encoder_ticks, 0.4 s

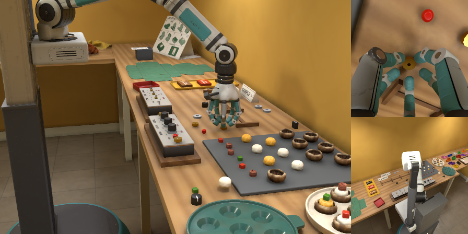R joints 32 65 67 0 47 -97, 624 -346 32, 0 0 -100, 42 91 0, 36, tips 0 -26 147, 25 -8 146, 15 21 146, -15 21 146, -25 -8 146. Torso joints 771. Base. Camera 86 -1639 528, 25 91 -32, 96 -27 -1
2408,2791,2815,2051,2587,945,36,0,-26,147,25,-8,146,15,21,146,-15,21,146,-25,-8,146,771,0,0,2048

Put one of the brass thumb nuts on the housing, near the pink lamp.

2408,2812,2804,2051,2576,945,31,0,-22,147,22,-8,147,14,20,147,-14,18,147,-22,-7,147,772,0,0,2048
